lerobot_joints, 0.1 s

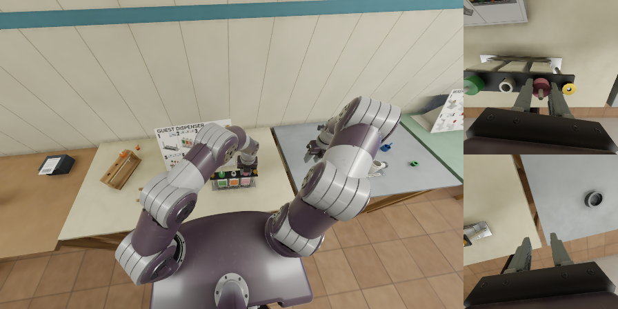R joints 41 20 37 84 0 40 145, 368 -456 1068, 0 1 -100, -10 -99 -1, 38. L joints -45 47 22 76 0 35 -146, 389 -138 980, 0 0 -100, -19 -98 0, 32. Torso joints 845. Base. Camera 14 -13 1710, 56 -8 -82, -14 -99 0
{"right_j1.pos": 40.9, "right_j2.pos": 19.7, "right_j3.pos": 36.5, "right_j4.pos": 83.7, "right_j5.pos": 0.3, "right_j6.pos": 40.3, "right_j7.pos": 144.9, "right_grip.pos": 41, "left_j1.pos": -44.8, "left_j2.pos": 46.6, "left_j3.pos": 21.6, "left_j4.pos": 76.4, "left_j5.pos": 0.2, "left_j6.pos": 35.3, "left_j7.pos": -146.4, "left_grip.pos": 34, "t1.pos": 845.5, "forward.pos": 0.0, "left.pos": 0.0, "turn_left.pos": 0.0}

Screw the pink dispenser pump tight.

{"right_j1.pos": 40.9, "right_j2.pos": 19.7, "right_j3.pos": 36.6, "right_j4.pos": 83.7, "right_j5.pos": 0.3, "right_j6.pos": 40.3, "right_j7.pos": 144.8, "right_grip.pos": 41, "left_j1.pos": -44.8, "left_j2.pos": 46.7, "left_j3.pos": 21.6, "left_j4.pos": 76.2, "left_j5.pos": 0.2, "left_j6.pos": 35.6, "left_j7.pos": -166.9, "left_grip.pos": 0, "t1.pos": 845.5, "forward.pos": 0.0, "left.pos": 0.0, "turn_left.pos": 0.0}
